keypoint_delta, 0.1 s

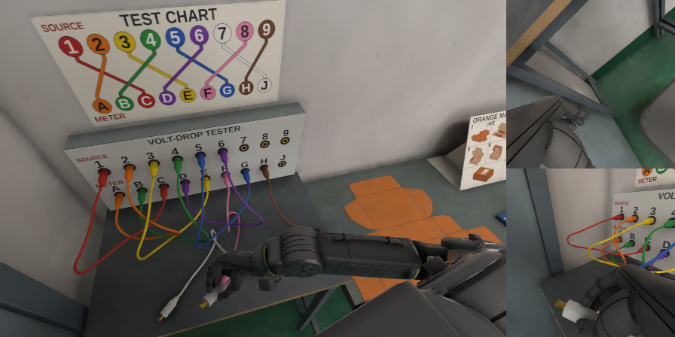R -74 535 154, -46 73 -50, -75 -1 66, 13, tips 13 28 104, 20 52 105, 5 54 105, -8 36 47, -18 35 43. L -233 781 -111, 9 94 -33, 37 -34 -86, 81, tips 13 10 103, 18 -89 104, 3 -90 105, -11 -90 102, -24 -88 86. Base. Head -26 47. Camera 1574, 0 73 68, 100 0 0

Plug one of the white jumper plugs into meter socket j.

R590484536453481518480484507t503524489i498489496m500488494r500499500l501499501 L500500500500500500500500500t500500500 B500500500
